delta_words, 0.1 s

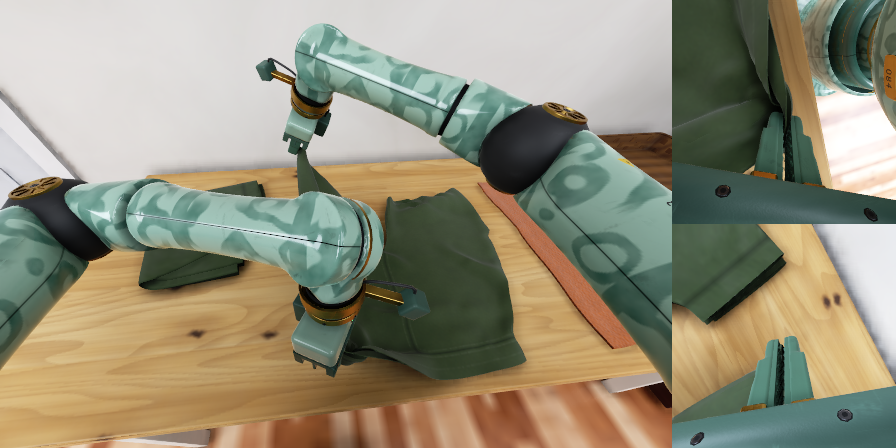R -91 260 490, -35 85 38, 20 -33 92, 4. L 0 368 106, 2 99 -16, -38 -14 -92, 4. Base. Head -6 46. Camera 1235, 0 72 70, 100 0 0

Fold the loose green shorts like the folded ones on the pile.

R right 15 up 18 away 7 tipaway 1 cw 1 tipright 1 close 4 L right 5 up 16 away 5 tipaway 1 cw 8 tipright 1 close 4 B500500500
